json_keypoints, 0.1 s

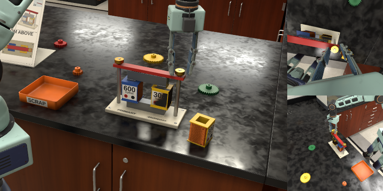R 605 -78 186, 0 0 -100, 82 -58 0, 42. Base. Camera -178 -747 649, 60 64 -48, 74 -67 5
{"arm": {"points": [604.2, -77.3, 305.9, 579.3, -59.8, 185.8, 629.8, -95.7, 186.0]}, "base": [0.0, 0.0, 0.000]}

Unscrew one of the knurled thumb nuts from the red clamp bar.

{"arm": {"points": [603.4, -77.2, 305.9, 589.1, -50.3, 185.8, 617.9, -105.3, 186.0]}, "base": [-0.1, 0.0, 0.000]}
